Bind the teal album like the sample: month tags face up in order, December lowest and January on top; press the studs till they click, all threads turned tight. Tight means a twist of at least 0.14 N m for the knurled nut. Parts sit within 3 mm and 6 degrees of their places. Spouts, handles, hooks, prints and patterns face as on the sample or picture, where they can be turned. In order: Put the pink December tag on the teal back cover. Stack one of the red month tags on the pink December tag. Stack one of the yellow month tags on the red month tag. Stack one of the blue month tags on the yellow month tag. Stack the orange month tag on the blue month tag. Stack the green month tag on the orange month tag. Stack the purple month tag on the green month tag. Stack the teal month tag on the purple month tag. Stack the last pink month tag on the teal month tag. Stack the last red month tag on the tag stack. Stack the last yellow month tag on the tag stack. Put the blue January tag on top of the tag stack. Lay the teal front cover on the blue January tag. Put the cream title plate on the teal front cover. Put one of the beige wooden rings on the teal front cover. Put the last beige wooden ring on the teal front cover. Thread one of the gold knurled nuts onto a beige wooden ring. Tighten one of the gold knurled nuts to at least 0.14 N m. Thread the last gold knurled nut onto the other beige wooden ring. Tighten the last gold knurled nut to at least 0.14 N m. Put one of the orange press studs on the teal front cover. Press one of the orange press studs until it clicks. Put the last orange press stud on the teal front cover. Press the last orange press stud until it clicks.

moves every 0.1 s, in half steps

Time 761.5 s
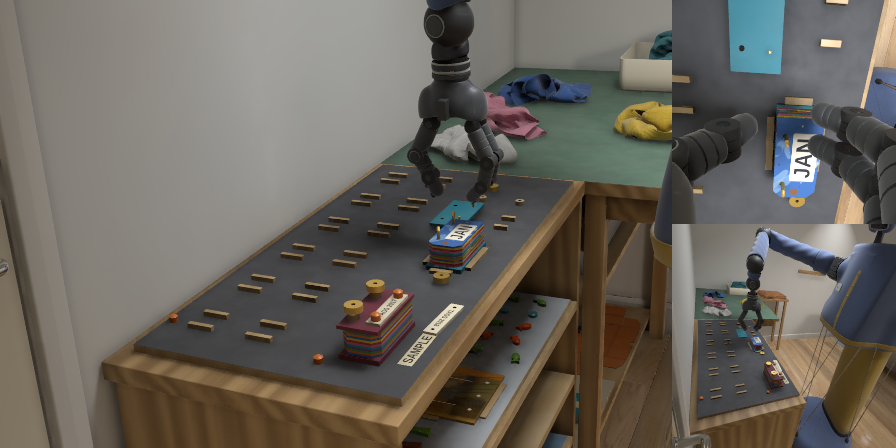C520 R542621624502600499590498456043t500466676i515532678m485532678e618493686

R514528597e567522524
R512540583
R510544566
R506536545
R505522526
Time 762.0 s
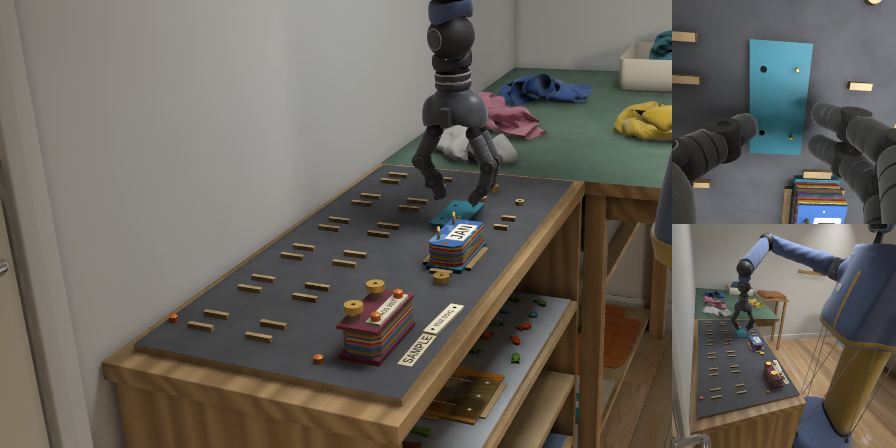C520 R544630644502600499590498456044t500466676i515532678m485532678e629500690

R503508510
hold
hold
R501498498500500500500
R501498498
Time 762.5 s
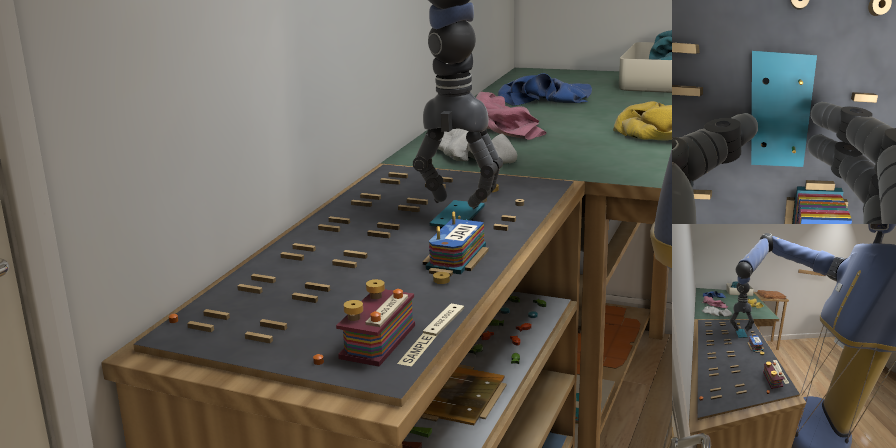C520 R545633646502600499590498456044t500466676i515532678m485532678e630501691

R501500498
R500506497
R498516496
R498522496
R500520497
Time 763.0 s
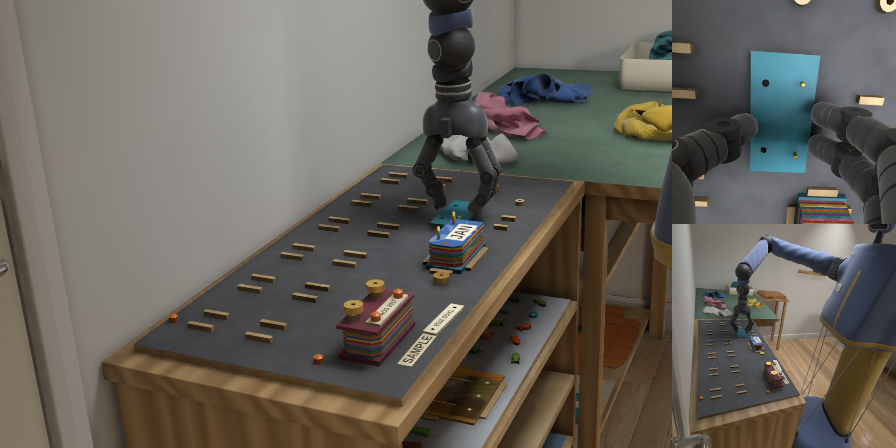C520 R545636646502600499590498456044t500466676i515532678m485532678e629503691

R501512498
hold
hold
Rt500504500i500496500m500496500
Rm500495500
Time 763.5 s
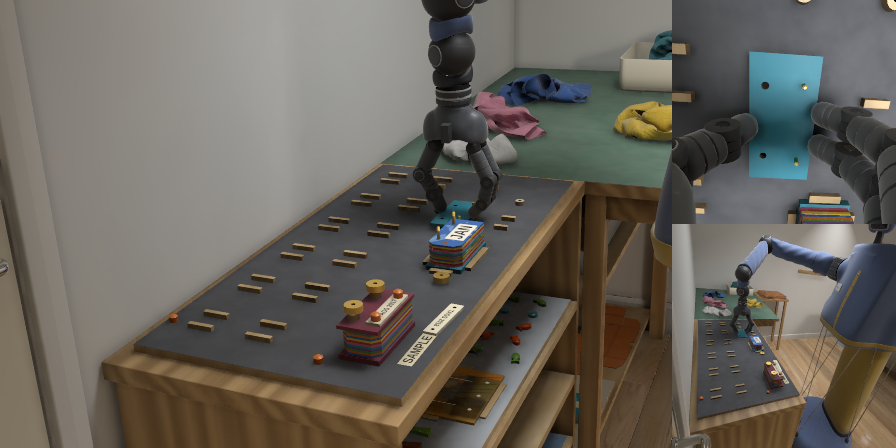C520 R545638646501600499590498456043t500467676i515531678m485532678e629504691

Rt500504500i500495500m500495500
Rt500505500i500495500m500495500
Ri500501500m500494500
Rt500505500i500501500m500494500
Rt500505500m500499499
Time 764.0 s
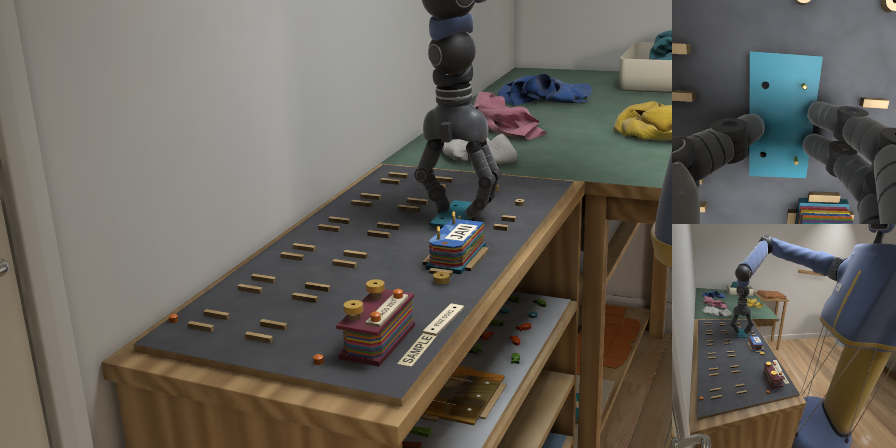C520 R545637646501600499590498456034t500472677i515529678m485528679e629504691

Rm500499499
Rt500503499i500497499m500495498
Rt500506498i500493499m500491498
R502500497t500510496i500491497m500488497
R501488496t500510497i500491498e498492499
R500474493e500482497
R497452475
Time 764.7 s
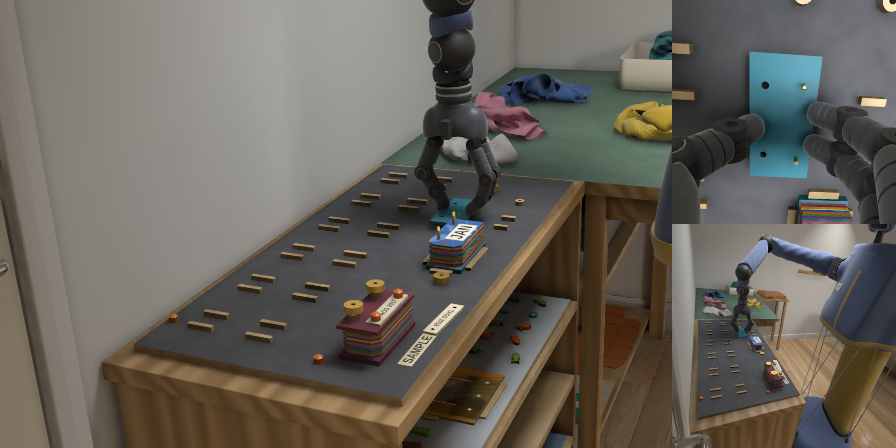C520 R545635646501600499590498456034t500472677i515528678m485528678e629502691

R494438452
R490436424
R489448403
R487466389e434478477
R487482386
